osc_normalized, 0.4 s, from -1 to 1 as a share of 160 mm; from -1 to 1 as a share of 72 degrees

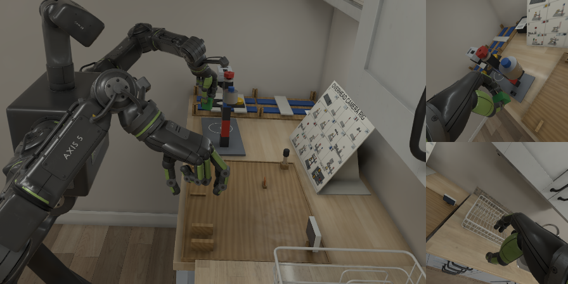R 367 -383 1252, 17 -2 -99, 98 -9 17, 59, tips 15 10 124, 24 84 125, 6 84 125, -10 41 66, -21 39 60. L 400 361 1128, -1 0 -100, -43 -90 1, 14, tips 15 -32 124, 24 -61 125, 6 -62 125, -10 -43 56, -22 -41 51. Base. Camera 361 -1005 1667, 4 89 -46, 100 -2 5

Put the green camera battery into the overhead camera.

[0.000, 0.000, 0.000, 0.000, 0.000, 0.000, -0.24, 0.000, 0.000, 0.000, 0.000, 0.000, 0.000, 0.000, 0.000, 0.000, 0.000, 0.000, 0.000, 0.000, 0.000, 0.000, 0.043, 0.480, 0.312, -0.006, -0.002, 0.141, 0.99, 0.000, 0.000, 0.000, 0.000, 0.000, 0.000, 0.000, 0.000, 0.000, 0.000, 0.000, 0.000, 0.000, 0.000, 0.000, 0.000, 0.000, 0.000]
